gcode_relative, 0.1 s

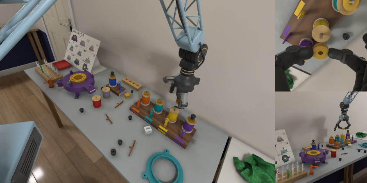R 338 -686 171, -1 -7 -100, 95 -30 1, 27, tips 0 -27 158, 30 95 176, 0 23 160, -30 98 176. Base. Camera -113 -321 645, 75 -22 -63, -22 -97 8

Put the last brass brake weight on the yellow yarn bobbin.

G91 G1 X0.7 Y1.5 Z-7.9 A-0.1 B0.2 C-0.2 S12.6
